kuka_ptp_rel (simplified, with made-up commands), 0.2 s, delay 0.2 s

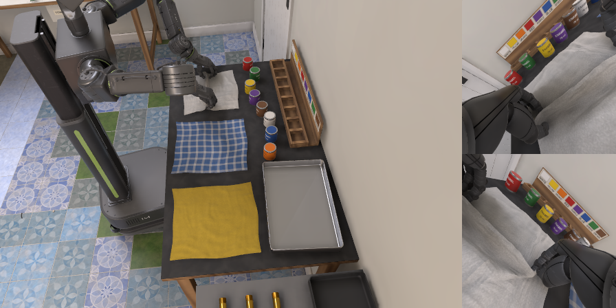R joints 108 34 -133 131 41 -71 123, 440 -132 13, 1 0 -100, 98 -19 1, 0, tips 10 47 98, 19 44 105, 2 53 105, -11 46 103, -23 46 92. L joints 103 27 -126 118 42 -57 101, 482 51 12, 0 0 -100, -98 20 0, 25, tips 13 -27 102, 17 -55 103, 4 -74 105, -11 -67 102, -23 -70 92. Torso joints 636. Base. Camera 280 -1178 998, 14 60 -79, 95 -29 -5

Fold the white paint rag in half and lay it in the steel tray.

R: PTP_REL {A1 -0.02, A2 0.02, A3 -0.01, A4 -0.04, A5 -0.01, A6 0.05, A7 -0.03}
R: SET_little({little_x -0.2, little_y -1.4, little_z 0.0})
L: PTP_REL {A1 -0.02, A2 -0.03, A3 0.00, A4 -0.06, A5 0.02, A6 0.02, A7 -0.02}
L: GRIP(0.0)
L: SET_thumb({thumb_x -0.6, thumb_y 1.5, thumb_z 2.6})
L: SET_index({index_x -1.0, index_y 2.7, index_z -1.0})
L: SET_middle({middle_x 0.1, middle_y 3.0, middle_z -0.1})
L: SET_ring({ring_x 0.0, ring_y 4.7, ring_z 0.1})
L: SET_little({little_x 0.0, little_y 3.5, little_z 0.0})
